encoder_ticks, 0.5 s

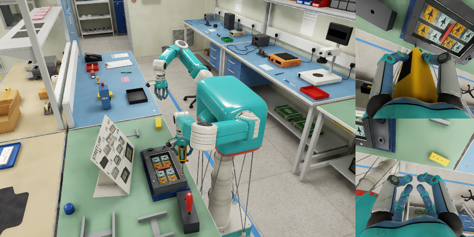R joints 116 99 -100 135 -66 84 -2, 301 -339 310, 0 0 -100, -55 -83 0, 17, tips 0 -15 123, 16 0 123, 0 15 123, -15 0 123. L joints 102 53 -91 131 -80 71 75, 307 133 215, -1 0 -100, 93 -36 -1, 35, tips 0 26 122, 24 0 122, 0 -22 122, -24 0 122. Torso joints 528. Base. Camera 598 1122 1071, -22 -82 -53, -96 28 -3
3369,3171,911,3579,1295,3007,2021,17,0,-15,123,16,0,123,0,15,123,-15,0,123,3210,2646,1014,3539,1139,2855,2897,35,0,26,122,24,0,122,0,-22,122,-24,0,122,528,0,0,2048

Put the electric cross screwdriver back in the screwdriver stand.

3368,3171,910,3579,1294,3007,2021,17,0,-15,123,15,0,123,0,15,123,-15,0,123,3221,2654,1027,3535,1163,2865,2887,21,-1,1,109,-12,-9,97,-7,18,92,17,-8,91,528,0,0,2048
